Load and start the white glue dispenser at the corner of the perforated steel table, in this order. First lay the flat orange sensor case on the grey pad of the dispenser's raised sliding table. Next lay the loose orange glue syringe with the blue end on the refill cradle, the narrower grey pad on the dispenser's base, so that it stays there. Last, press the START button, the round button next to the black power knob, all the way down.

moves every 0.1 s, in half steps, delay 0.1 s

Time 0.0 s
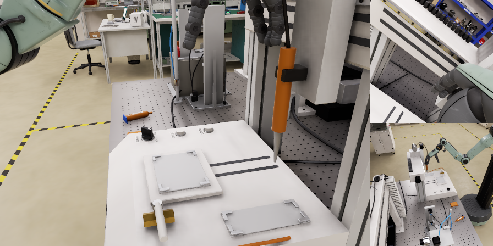C525 R519521383500600500598500520115t519487648i527625649m505626650r484626645e424517376

hold
Rm500498500
Ri497500500m500477498r500488501
Ri495500500m501448482r500451492
Ri493500499m502435455r502430465
Rm502453449r503439438
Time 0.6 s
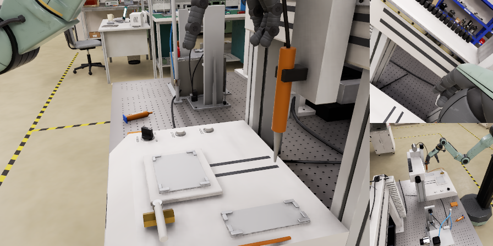C525 R519521383500600500598500520099t519487648i524624649m506586640r483593643e424517376

Rm502479464r504471444
R500500500
Rm501498492
Ri500501500m500500494
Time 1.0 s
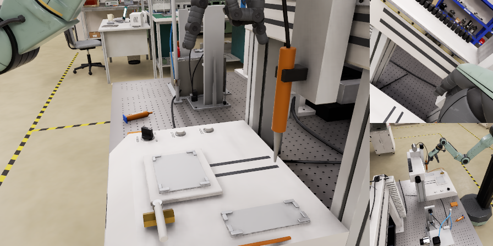C525 R519521383500600500598500520080t520487647i520621650m508552595r487548581e424517376

R494506511500494500500t500503501i500497500
R482514529500484500500t500507501i500494500
R471522547500474500500t500510501i500491500
R462530565500466500500t500511500i500490500
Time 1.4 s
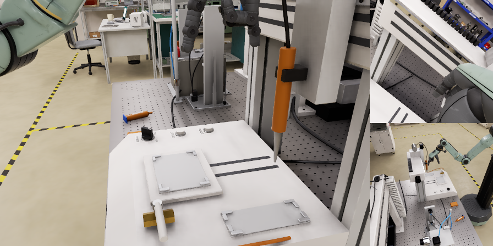C525 R516523387500600500596500528073t520492649i520616650m508553590r487548580e422519377

R456536576500462500500t500510500i500490500
R452540579500458500500t500510500i500490500
R450540581500456502500t500511500i500495500
R450540581502456502500t500505500i500496500
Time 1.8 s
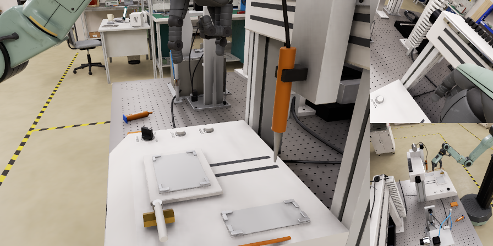C525 R506531403500600499583500556054t520505649i520603650m508553590r487548580e415524381

R452540581502458500500t500504500
R453540583502458500500t500503500i500495500r500500499
R452540581500456502500t500514499i500486499m500500497r500500497
R450540581500456502500t500501500i500501500m500500499r500501500
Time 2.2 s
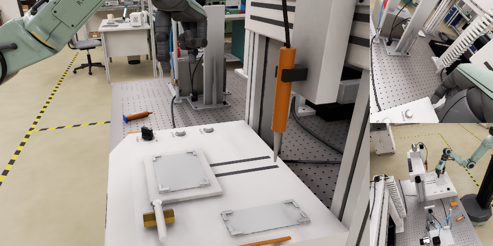C525 R495540422501600500561500580045t520511649i520599650m508553590r487548580e409527386

R452540581502456502500m500500501r500500501
R452540581502456502500m500500502
R450540581500458500500m500500501
R450540581500458500500
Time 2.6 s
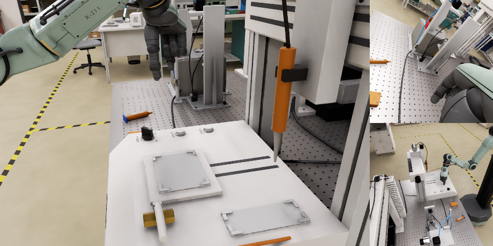C525 R486548437500600500534500594045t520512649i520600650m508553590r487548580e405529391

R454538578502458502500
R457534572502462502500
R464530563502466500500i499500500
R468526554502470500500
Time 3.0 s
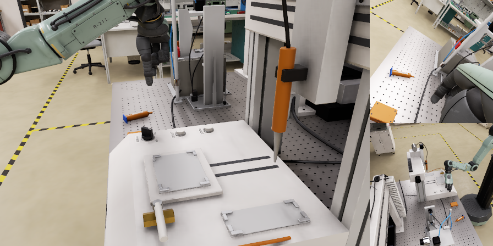C525 R474557456500600499500501600046t520511649i520601650m508553590r487548580e404529397

R473522545500476500500
R479516536500482500500
R487510522502488500500
R495504509
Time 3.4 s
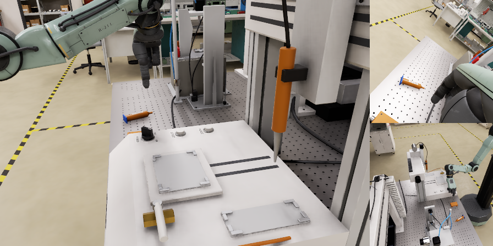C525 R469561466500600499483501599046t520511649i519601650m508553590r487548580e404527401

hold
hold
hold
R500510500e500510500
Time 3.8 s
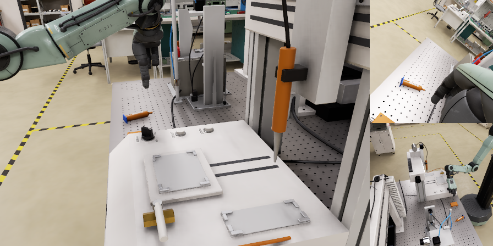C525 R469562466500600500482500598046t520511649i519601650m508553590r487548580e404527402

R500524500e500524500
R500538500e500536500
R500550500e498542500
R500550500e498542500
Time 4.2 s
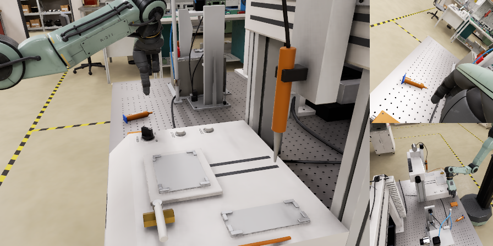C525 R469568466500600500482500598046t520511649i519601650m508553590r487548580e404532401

R500542500e500540500
R500538500e500540500
R500538498e500540500
R500536498e500540500
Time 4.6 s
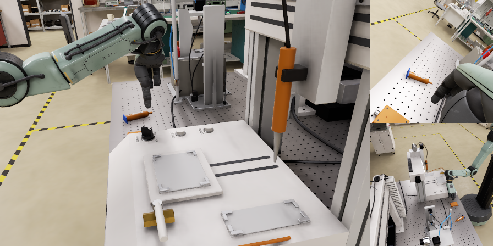C525 R469577466500600500482500598046t520511649i519601650m508553590r487548580e404541401

R500538500e502540500
R500536500e502540502
R500524500e504534501
Re502518502
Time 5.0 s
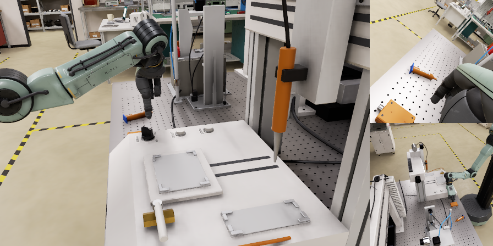C525 R469586466500600500482500598046t520511649i519601650m508553590r487548580e404550401

hold
hold
hold
R496504501
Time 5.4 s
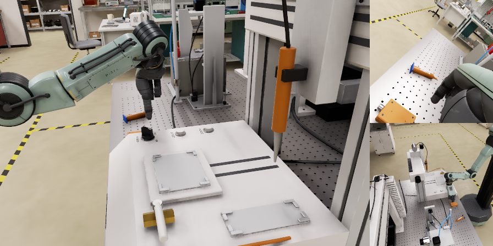C525 R469586466500600500482500598046t520511649i519601650m508553590r487548580e404552401

R487516504
R475532506500502500500
R465546508
R461556510500502500500
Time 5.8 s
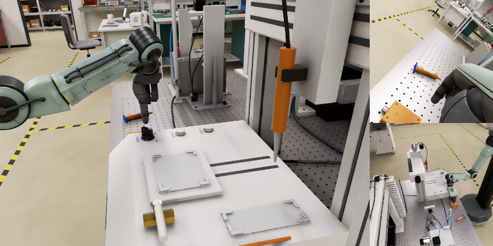C525 R465591467500600500483500599046t520511649i519601650m508553590r487548580e401554401

R471562507500502500500
R482562503t499502500i500498500
R492554501t499505500i500495500
R498544500t500505500
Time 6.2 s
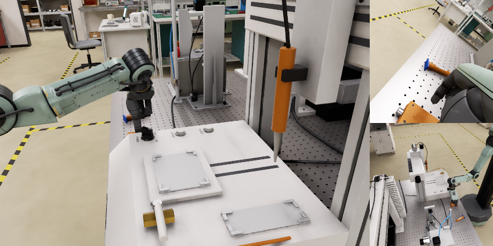C525 R459605468500600500484500599045t519512649i519600650m508553590r487548580e394557399

R500534500t500505500i500495500
R500526500t500504500i500496500
R500514500t500502500r500500499
Rt500508499i501491499m500500498r500501498
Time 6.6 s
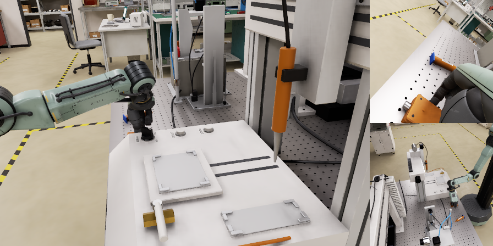C525 R459612468500600500484500599036t519518649i519594650m508553590r487548580e393558399

Rt500501500i500499500m500499500r499500500
Rt501504500i501495500m500500499r500500499
Rt501509499i501490499m500500497r500500497
Rt501518497i502482497m500500496
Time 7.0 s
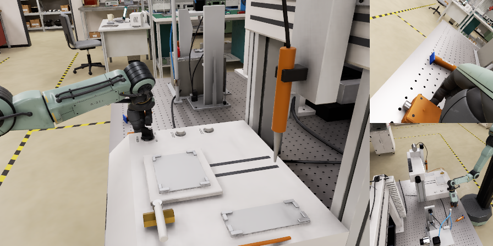C525 R459612468500600500484500599031t519521649i520591650m508552589r486548579e393558399

Rt501518496i502482496m500500496r500500496
Rt501519496i502481496m500500496r500500497
R500496500m500500496r500500497
R500490500m500500496r500500497
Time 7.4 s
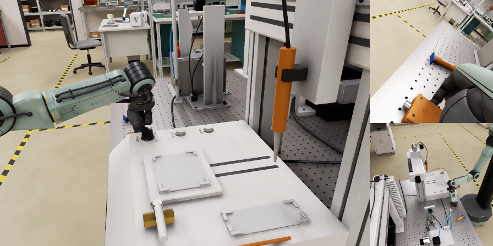C525 R459612468500600500484500599027t520524648i520587650m508552584r487549574e393558398

R500482500m500500496r500501497
R500474500
R500466500m500500497r500501497
R500464500
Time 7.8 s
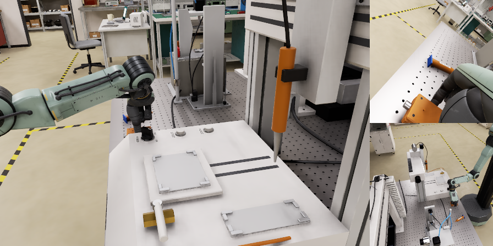C525 R459608468500600500484500599027t520524648i519587650m508552579r487549571e393558399

R500476500m500501498r500501498
hold
Rm500502499r500502499
hold
R502496500500502500500
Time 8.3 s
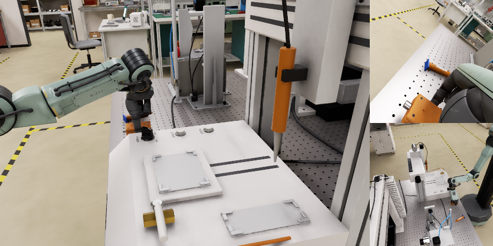C525 R459603468500600500484500599027t520524648i519587650m508553576r487551568e394557399

R503478495500504500500
R504456487500508500500
R509436470500520500500
R515424455500532500500
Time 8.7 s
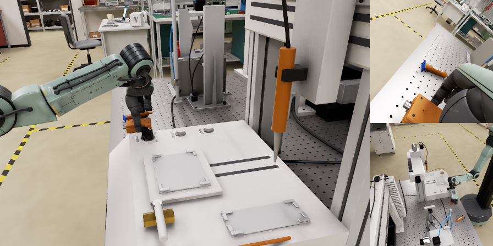C525 R460598467500600500487500599028t520524648i519587650m508554576r487552568e394557398

R517420444500538500500
R520418438498540500500
R523424431498544500500
R526434425498546500500
